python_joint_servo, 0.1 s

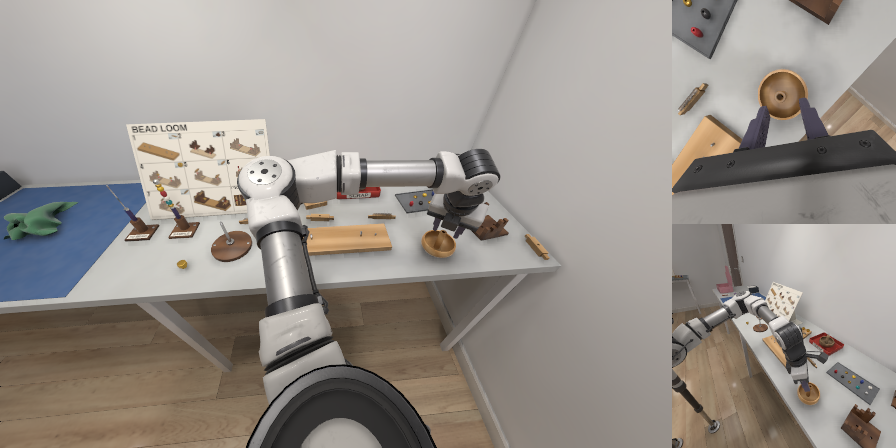R joints -28 104 84 113 91 78 -58, 687 -269 98, 30 -19 -94, -51 -86 1, 42. Torso joints 543. Camera 252 4 519, 72 4 -69, 5 -100 0
arm.servo_j([-0.481, 1.821, 1.459, 1.975, 1.590, 1.365, -1.004])
arm.gripper.move(0.042)
torso.move(0.543)

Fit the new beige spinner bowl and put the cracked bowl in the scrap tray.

arm.servo_j([-0.477, 1.815, 1.468, 1.967, 1.598, 1.360, -1.001])
